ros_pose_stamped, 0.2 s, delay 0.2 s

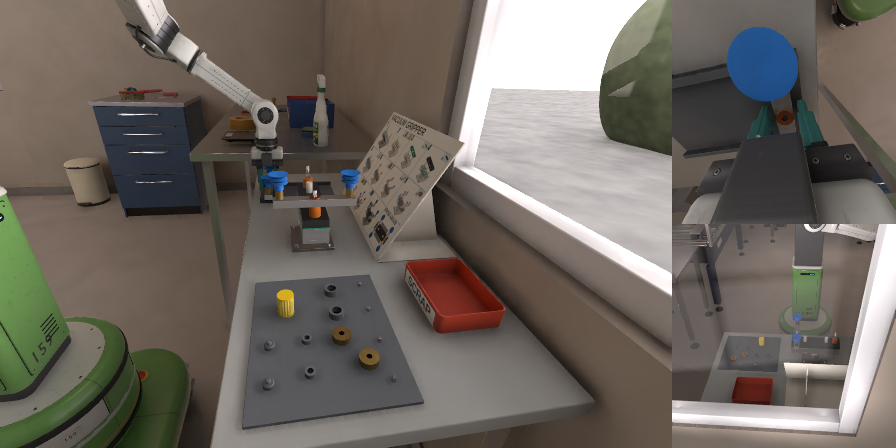R 523 348 30, 0 0 -100, -100 1 0, 38. Base. Camera 564 -649 395, 16 88 -45, 99 -16 3
pose: {position: {x: 0.5228, y: 0.3484, z: 0.0302}, orientation: {x: 0.704, y: -0.710, z: 0.001, w: 0.001}}
gripper: {position: 0.0377}
base: {forward: 0.0000, left: 0.0000, turn_left: 0.000}

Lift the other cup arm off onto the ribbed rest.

pose: {position: {x: 0.5230, y: 0.3474, z: 0.0605}, orientation: {x: 0.715, y: -0.699, z: -0.002, w: -0.002}}
base: {forward: 0.0001, left: 0.0001, turn_left: 0.000}
